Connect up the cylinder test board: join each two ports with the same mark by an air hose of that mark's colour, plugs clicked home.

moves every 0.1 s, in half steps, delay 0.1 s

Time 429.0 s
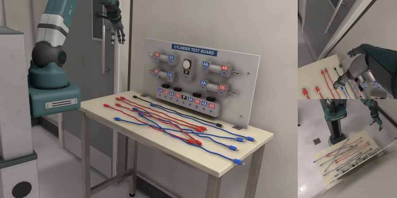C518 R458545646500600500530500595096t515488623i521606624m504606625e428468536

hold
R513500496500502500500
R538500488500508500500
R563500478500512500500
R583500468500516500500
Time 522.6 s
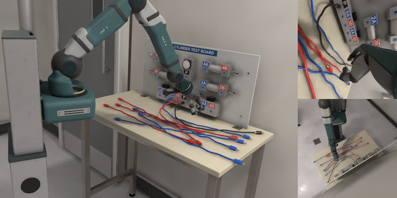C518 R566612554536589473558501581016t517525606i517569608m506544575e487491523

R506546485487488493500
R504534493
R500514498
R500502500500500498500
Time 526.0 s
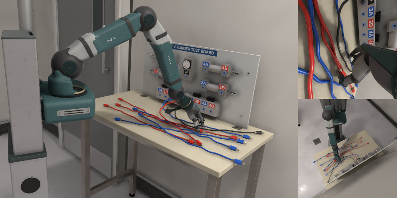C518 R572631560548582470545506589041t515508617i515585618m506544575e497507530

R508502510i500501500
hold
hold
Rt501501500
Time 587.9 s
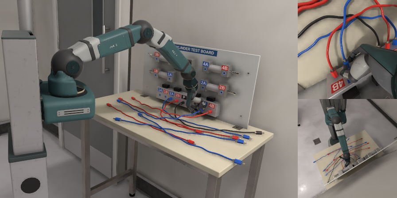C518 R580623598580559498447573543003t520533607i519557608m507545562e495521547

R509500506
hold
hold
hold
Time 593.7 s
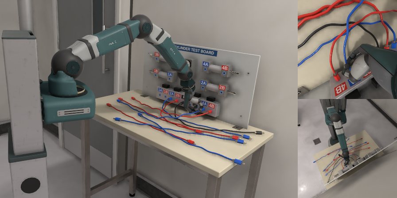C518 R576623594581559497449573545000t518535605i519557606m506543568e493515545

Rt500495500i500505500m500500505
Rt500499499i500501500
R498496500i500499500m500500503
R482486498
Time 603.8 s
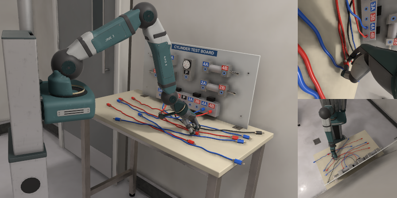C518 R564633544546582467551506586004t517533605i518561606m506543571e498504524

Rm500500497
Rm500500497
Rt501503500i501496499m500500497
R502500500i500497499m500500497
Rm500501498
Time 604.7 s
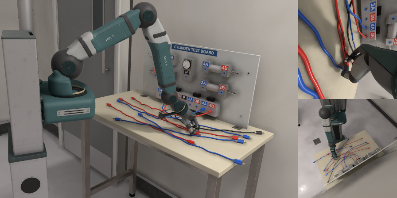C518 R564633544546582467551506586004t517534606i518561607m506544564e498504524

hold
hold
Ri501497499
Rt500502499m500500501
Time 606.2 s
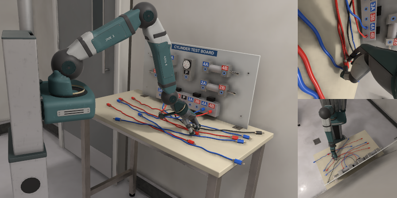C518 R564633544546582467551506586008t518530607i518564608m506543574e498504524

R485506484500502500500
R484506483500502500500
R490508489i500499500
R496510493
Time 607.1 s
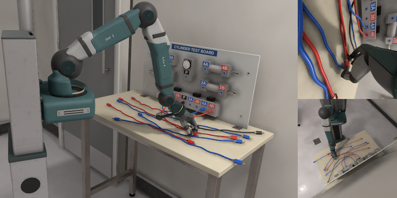C518 R561633541546582466553505585008t516531605i517565608m506543574e498503523

Rt503498502
Rt502503502i500499500
Rt502504501
Rt501504501
Rt501499500i500498499
Rt502504498i501492497m500500499
Rt503512494i503485492m500500497
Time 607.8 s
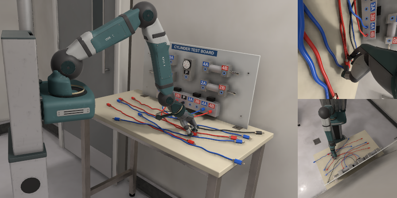C518 R561633541546582466553505585006t516533606i517565608m506543574e498503523

Rt505521489i505478487
R499510496t505522488i505479487m500500497
Rm500500497
R499502496t504522487m500500497
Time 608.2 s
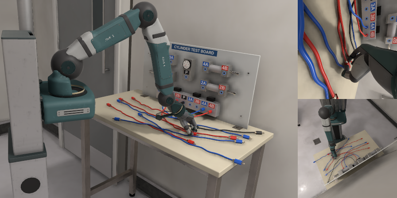C518 R561633541546582467553505585003t516534605i518561606m506543571e498503523

R499494496t505522486i505479487m500500497
R501484496m500500497
R501478496t504521486i505480488m500500497
R500484498t502518488i504483490m500500497
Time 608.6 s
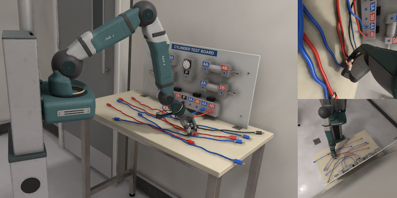C518 R561632541546582466553506585002t518535607i518560607m507544567e497502523

Rt501514491i503487493m500500497
R500498500t500510493i502490495m500500497
Rm500501498
Rt500510494
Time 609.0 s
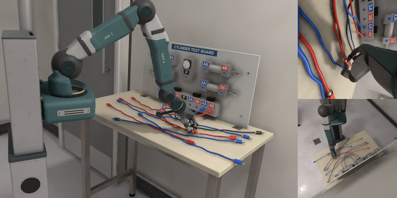C518 R561630541546582466553506585002t519535606i520560607m507544564e496500522

hold
hold
hold
R498498501
R489484510500498500500
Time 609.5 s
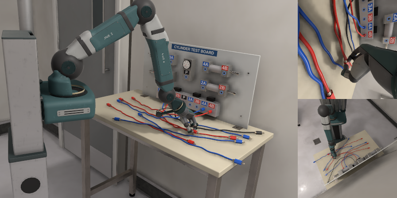C518 R561630541546582466553506585003t518535606i518560607m507544563e496500522

R479468517500494500500
R462460521496488501500
R446462517489484503500
R442460494482480506500
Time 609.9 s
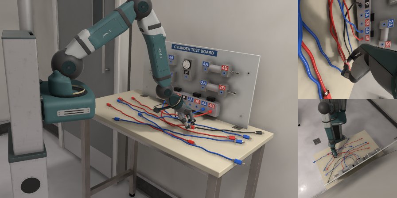C518 R557624544547582467549507587003t518535606i518560607m507545563e491495523

R447458474476478506500t502512494i502489494
R456462477474474506500
R464468495476472506500t502514492i503486492
R472474514478470505500i503487493m500501500
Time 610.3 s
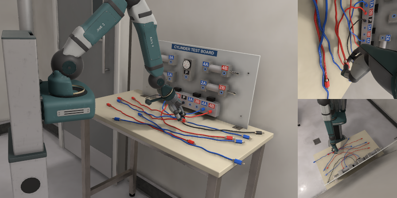C518 R547617541549579463536520591003t518535606i518560607m507545563e481485520

R477478527480470505500t501511494i502489494
R482482539482470506500i500490495
R486484546483468504500
R489488551483468504500
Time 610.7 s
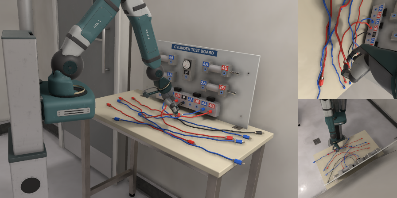C518 R541611545556574463512537592003t519534606i520560607m507545562e475481521

R493490554484468504500
R497494553484468504500
R503500554483466504500t501512494i502489494
R509506556483466504500t501514492i502487492
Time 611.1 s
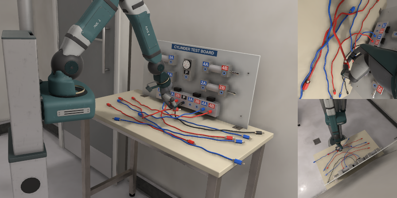C518 R540609556562571468490548587003t519534607i519560607m507545563e473480525

R515510555484468504500t502517490i503485491
R521512555484468504500t503519488i504483489
R526516554484468504500t503521486i505481487
R531522555484468504500t503524484i505479485
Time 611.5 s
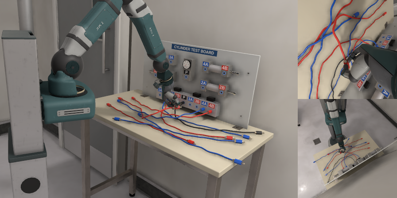C518 R543610568568569474469558575003t519534607i518560607m507545563e476485531

R536524554484468504500
R538526555484466504500i505478485
R539526557484466504500
R546526563484466504500
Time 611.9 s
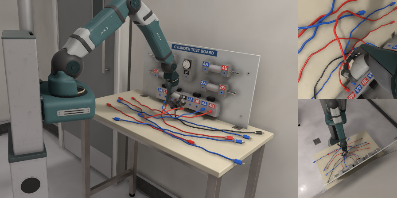C518 R550615579571569482451565558003t519534607i518560607m507545563e482494539

R551524567486468505500
R553522567489474503500
R552516563493480502500
R545508551496488501500
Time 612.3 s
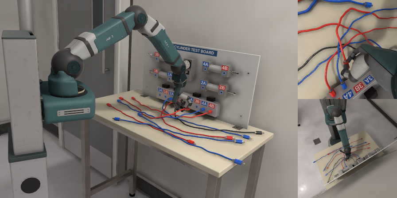C518 R561620593571570491438568538003t519534607i518560608m507545563e488509546

R536502538500494500500
R519498521
R506498508t502522486i504481487
Rt501518489i503484490m500500498
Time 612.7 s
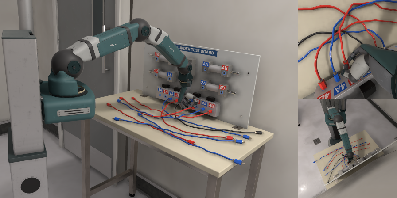C518 R568622602571570494435569533003t519534607i518560608m507545563e492520550

Rt501514492i502488493
R500500500500500500500t501512494i502489494m500500499
R502500500500500498500m500500501
R503500503509498490500
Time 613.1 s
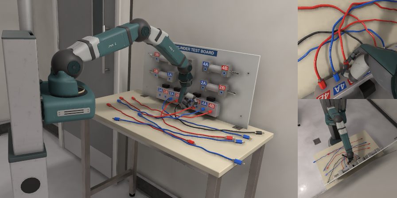C518 R568622602571570494436569533003t519534607i518560608m507545561e492519550

R504500507515496481500
R502500507
R504502507503498495500
R506506508
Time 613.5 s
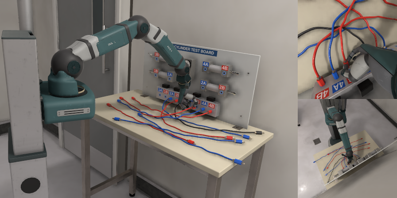C518 R569621603577564499441572537003t519535607i520560608m507545562e491516550

R506506508
R504502507
R505502505
R507500506t501513493i500488493
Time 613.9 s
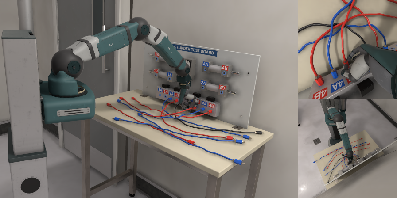C518 R570622605577563500441572537003t519535607i520560608m507545562e491518550

R507500506t502515491i501486491
R507500506t501518490i502484490
Rt501520488i504482488
Rt500522486i504480486
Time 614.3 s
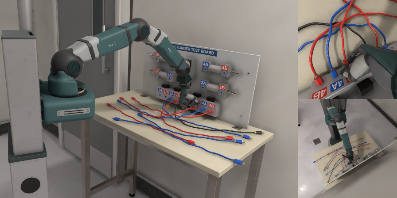C518 R570622605577563500441572537003t521535607i518560607m507545562e491519550

Rt501524484i505478484
R503500503
R499500498
R494498492t500524484
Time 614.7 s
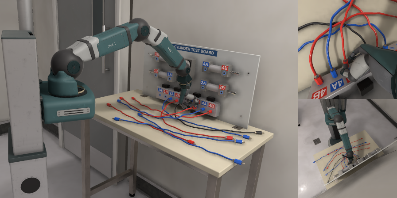C518 R571622605577563500441572537003t521535607i518560607m507545562e491519551

R489496487t500523485i505479485
R487490486t499519488i504482488m500500499
R492492492t499515492i503486491
Rt498511494i502489493
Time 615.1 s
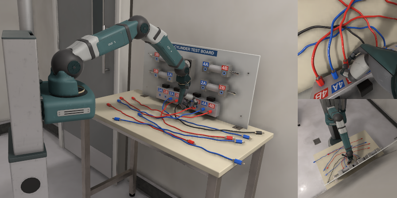C518 R569622604578563500441572537003t521535607i518560608m507545562e490516550

hold
Rm500500501
hold
hold
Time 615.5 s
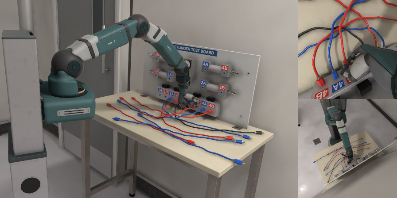C518 R568621603578563500441572537003t520535607i518560608m507545562e490515549

R504498501506498493500
R507498504509498488500
R507502504506498491500
R505506505
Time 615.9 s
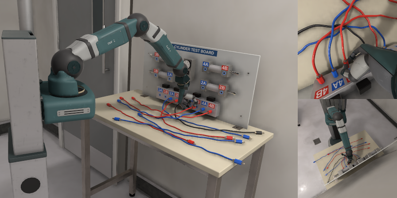C518 R569621604581559503445574539003t520535607i518560608m507545562e490514549

R504508507
R504506507
R504506507
R505504505
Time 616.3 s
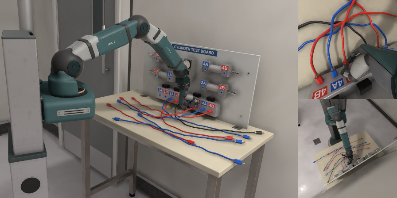C518 R571622605581559503445574539003t520535607i518560608m507545562e490516550

R505502505
R505500505t500514493i503487492
R505498505t500516491i504485490
Rt500519489i504483488
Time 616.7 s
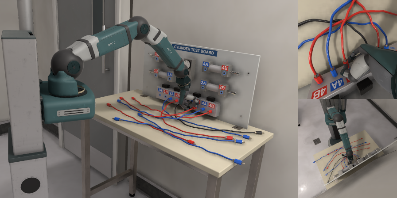C518 R571622606581559503445574539003t520534607i520560607m507545562e491517550

Rt500521487i503481486
Rt501523485i505479485
Rt501524484i505478484
hold
hold
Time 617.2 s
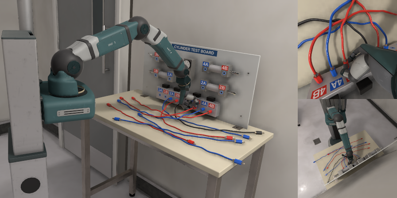C518 R571622606581559503445574539003t521534607i518560607m507545562e491517550

hold
hold
R503500505
R505500505
R507500506
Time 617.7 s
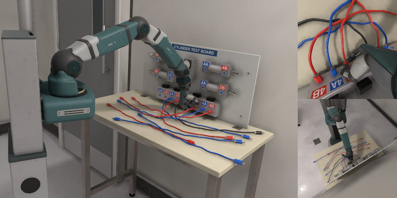C518 R571622606581559503445574539003t521534607i518559607m507545562e491517550

R507500506
hold
hold
hold
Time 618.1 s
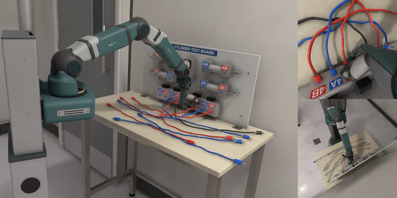C518 R572622606581559503445574539003t521534607i518559607m507545562e491518550

hold
R503502503500500498500t499518490i503484490
Rt500506498i501495498
R502502500t500499500i500501500
R499502498t500496500i499503500
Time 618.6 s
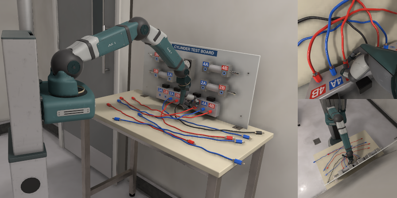C518 R572622607581558504445574540003t521534607i519559607m507545562e491518550

R488502489502502500500
R479504478504504499500
R475504475505504497500
R478504480502504499500t499500500i500501500m500499503
